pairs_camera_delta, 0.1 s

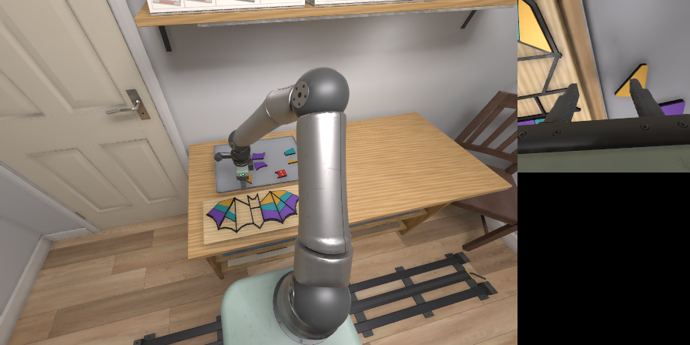R -67 33 841, 0 64 77, -10 -76 64, 68. Base. Head -14 50. Camera 726, 0 -64 -77

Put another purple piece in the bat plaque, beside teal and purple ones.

position x=+27 y=-30 z=+25 rotation rx=+0.0 ry=+11.5 rz=+13.8 | base forward=+0 left=+0 turn_left=+0.0
